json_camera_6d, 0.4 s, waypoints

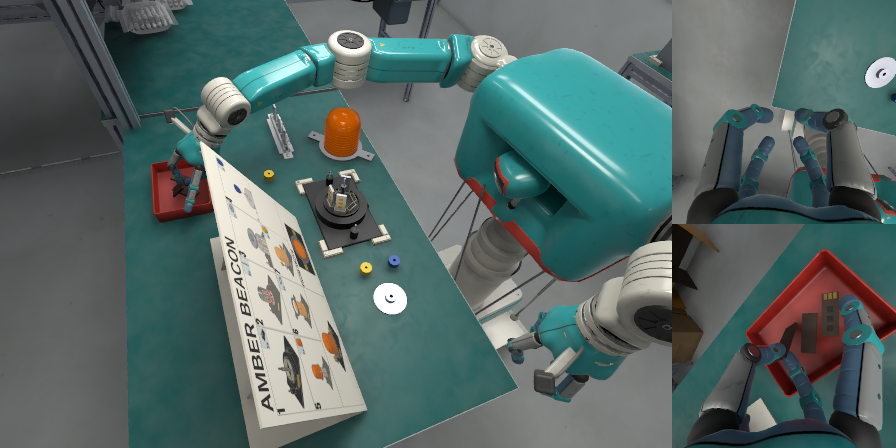R -332 -96 758, -60 61 52, 73 16 66, 0, tips 0 -7 122, 76 0 121, 0 6 123, -85 0 118. L 274 185 468, -6 59 80, -98 -18 6, 36, tips 0 25 123, 25 0 123, 0 -25 123, -25 0 123. Camera 1398, 7 -59 -81
{"right": {"position": [-0.332, -0.096, 0.758], "rotation": [-0.320, -0.780, 0.537, 0.733, 0.155, 0.662], "gripper": 0.000, "thumb": [0.000, -0.007, 0.122], "index": [0.076, 0.000, 0.121], "middle": [0.000, 0.006, 0.123], "ring": [-0.085, 0.000, 0.118]}, "left": {"position": [0.274, 0.185, 0.468], "rotation": [-0.179, 0.787, -0.591, -0.982, -0.182, 0.056], "gripper": 0.036, "thumb": [0.000, 0.025, 0.123], "index": [0.025, 0.000, 0.123], "middle": [0.000, -0.025, 0.123], "ring": [-0.025, 0.000, 0.123]}}

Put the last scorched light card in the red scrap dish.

{"right": {"position": [-0.336, -0.089, 0.764], "rotation": [-0.320, -0.780, 0.537, 0.732, 0.156, 0.663], "gripper": 0.000, "thumb": [0.000, 0.004, 0.116], "index": [0.076, 0.000, 0.121], "middle": [0.000, -0.008, 0.114], "ring": [-0.085, 0.000, 0.117]}, "left": {"position": [0.274, 0.185, 0.468], "rotation": [-0.179, 0.787, -0.591, -0.982, -0.182, 0.055], "gripper": 0.036, "thumb": [0.000, 0.025, 0.123], "index": [0.025, 0.000, 0.123], "middle": [0.000, -0.025, 0.123], "ring": [-0.025, 0.000, 0.123]}}
